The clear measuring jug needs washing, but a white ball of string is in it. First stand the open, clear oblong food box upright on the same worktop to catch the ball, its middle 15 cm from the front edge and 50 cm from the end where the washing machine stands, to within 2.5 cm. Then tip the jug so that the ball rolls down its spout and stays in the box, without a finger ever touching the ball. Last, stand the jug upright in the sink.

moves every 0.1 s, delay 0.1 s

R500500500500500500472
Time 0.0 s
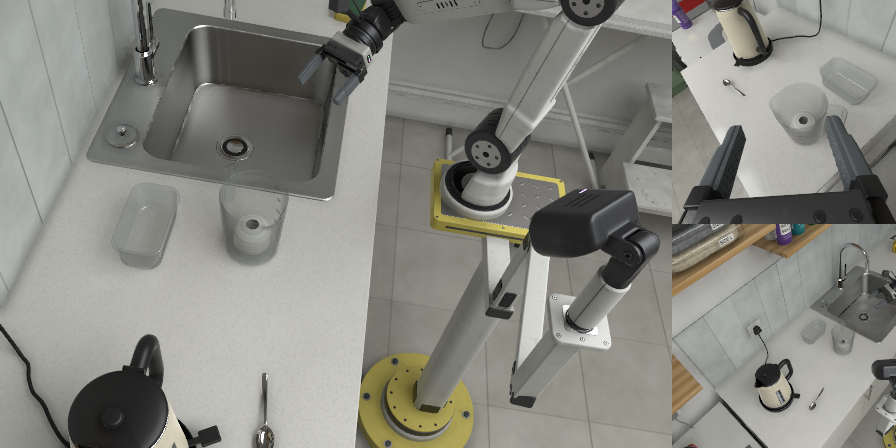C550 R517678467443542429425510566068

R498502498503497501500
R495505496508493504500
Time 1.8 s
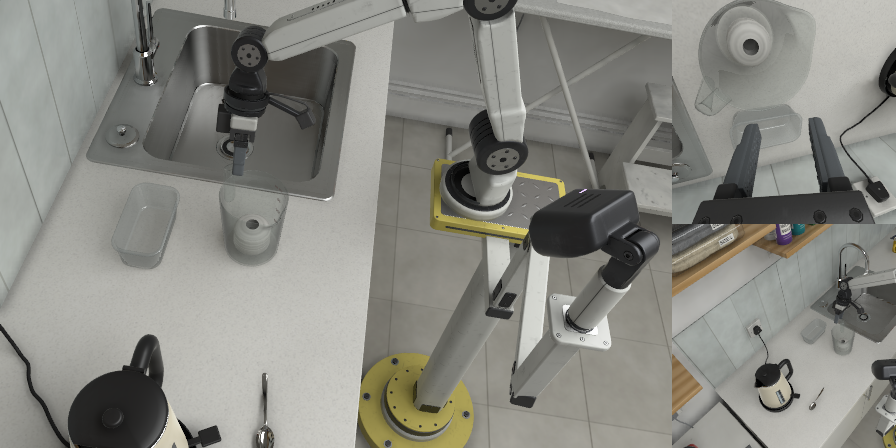C550 R485703442494597475522477405040

R478513488516455509500
R479514488516455509500
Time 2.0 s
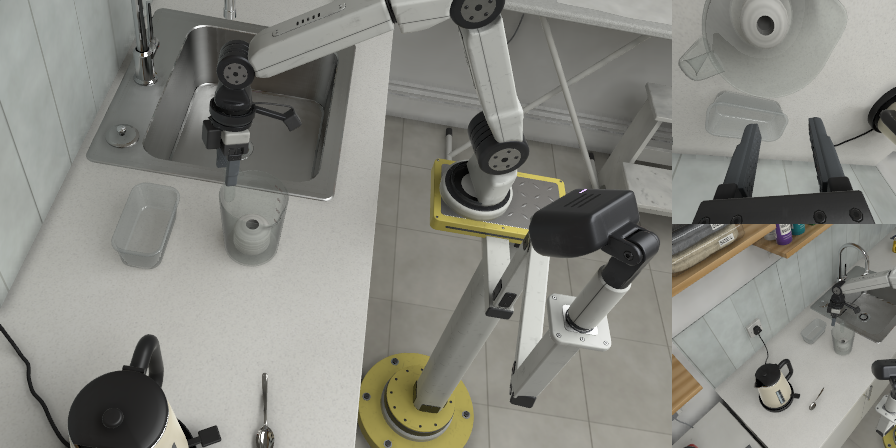C550 R480706439494599485553490416040

R479515488516455508500
R479515488516455507500
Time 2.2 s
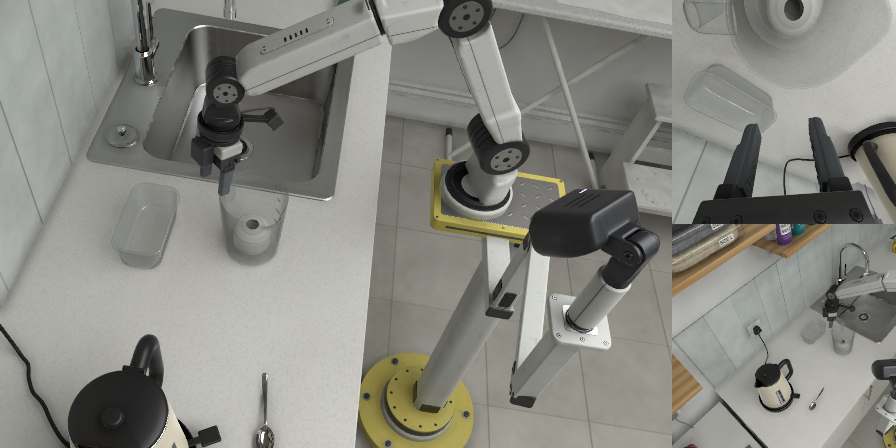C550 R476709436491599494578503437040

R479515489515455506500
R479516490515454506500
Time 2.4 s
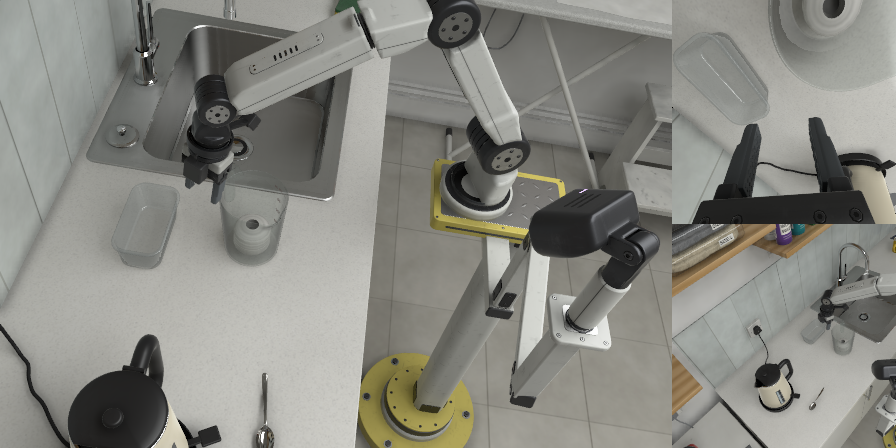C550 R471712434487599502593513467040

R479517490516454505500
R480518489517455504500
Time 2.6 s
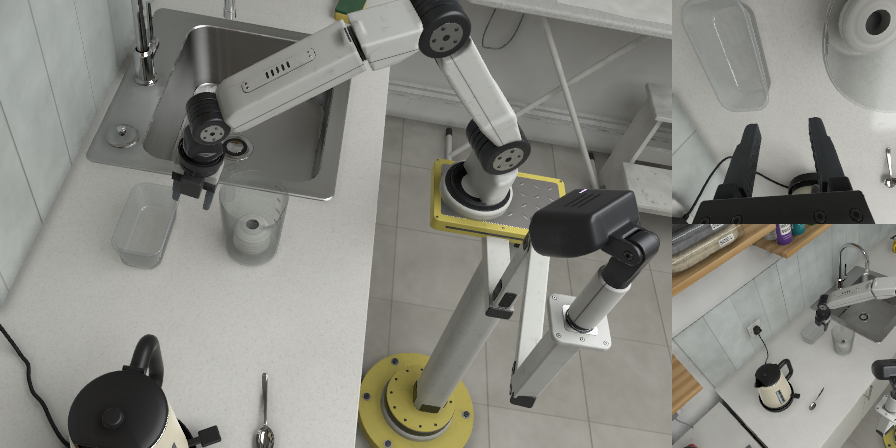C550 R467716431481598508598519502040

R481518490517455504500
R481519490517455504500
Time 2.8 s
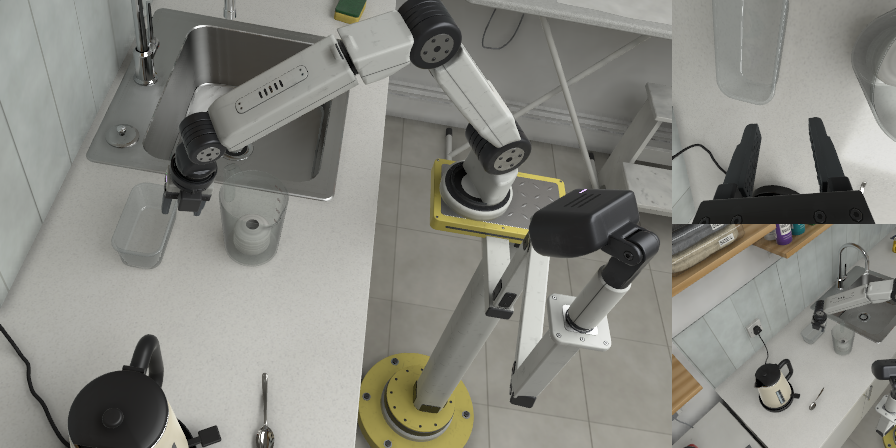C550 R463720429475596513592519535040

R481519490517455504500
R481519490518455503500
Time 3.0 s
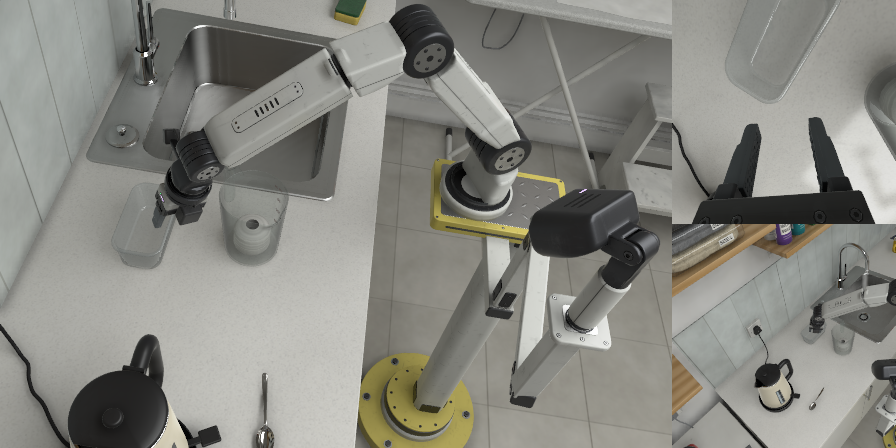C550 R459724427467593515574515565040

R482519491518456503500
R483519492518458503500
